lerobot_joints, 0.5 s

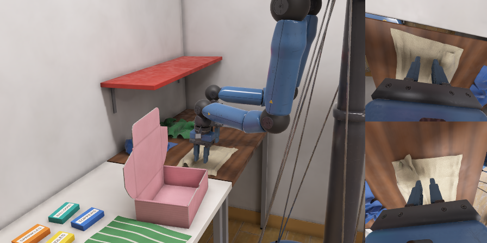R joints -19 4 92 0 -96 -71, 446 -89 59, 1 0 -100, -100 0 -1, 21. L joints -19 0 94 -2 -90 -71, 434 99 41, 8 0 -100, 100 0 8, 31. Torso joints 776. Base. Camera -91 1332 642, 42 -86 -31, -90 -42 -5
{"right_j1.pos": -19.1, "right_j2.pos": 4.5, "right_j3.pos": 92.3, "right_j4.pos": -0.1, "right_j5.pos": -96.3, "right_j6.pos": -71.1, "right_grip.pos": 23, "left_j1.pos": -19.3, "left_j2.pos": -0.1, "left_j3.pos": 94.3, "left_j4.pos": -1.6, "left_j5.pos": -89.9, "left_j6.pos": -70.8, "left_grip.pos": 33, "t1.pos": 776.4, "forward.pos": 0.0, "left.pos": 0.0, "turn_left.pos": 0.0}

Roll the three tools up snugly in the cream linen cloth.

{"right_j1.pos": -24.3, "right_j2.pos": -3.5, "right_j3.pos": 99.4, "right_j4.pos": 0.0, "right_j5.pos": -95.7, "right_j6.pos": -65.9, "right_grip.pos": 27, "left_j1.pos": -20.9, "left_j2.pos": -4.0, "left_j3.pos": 99.1, "left_j4.pos": -0.6, "left_j5.pos": -93.9, "left_j6.pos": -69.2, "left_grip.pos": 28, "t1.pos": 776.4, "forward.pos": 0.1, "left.pos": 0.0, "turn_left.pos": 0.0}
